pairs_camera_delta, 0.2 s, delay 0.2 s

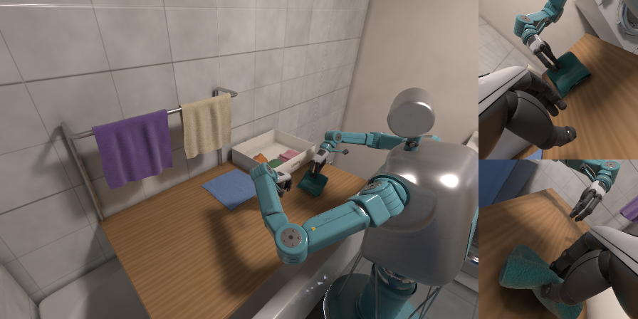R 381 81 1204, -18 92 36, -74 12 -67, 10, tips 15 27 125, 22 50 126, 4 54 126. L 197 141 1042, 18 74 65, -66 58 -48, 28, tips 15 -25 124, 21 -68 125, 4 -69 125. Base. Camera 762, -1 -86 -51

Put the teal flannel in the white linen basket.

R: position x=-4 y=-50 z=-34 rotation rx=+2.9 ry=+10.8 rz=+2.2 grip=-10 thumb thumb_x=+1 thumb_y=+16 thumb_z=-4 index index_x=-2 index_y=-7 index_z=-2 middle middle_x=+0 middle_y=-6 middle_z=-2 | L: thumb thumb_x=+0 thumb_y=+0 thumb_z=+0 index index_x=-1 index_y=-1 index_z=-1 middle middle_x=+0 middle_y=+0 middle_z=+0 | base forward=+0 left=+0 turn_left=+0.0
